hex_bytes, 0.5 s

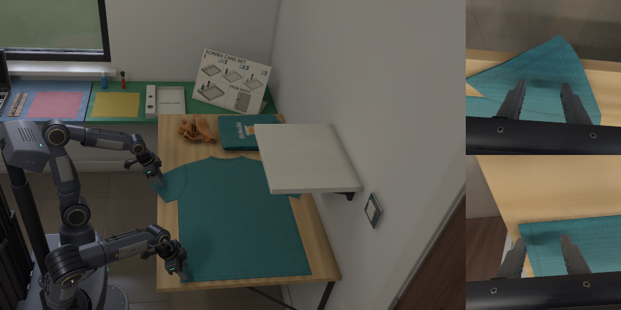R -58 1340 914, 42 91 6, -12 0 99, 45. L -205 1340 1384, 42 91 5, -13 0 99, 45. Base. Camera 2172, 6 64 76, 100 -9 0

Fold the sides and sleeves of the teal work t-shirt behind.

84C82B89A80080080097D85C805894800800800972800800800
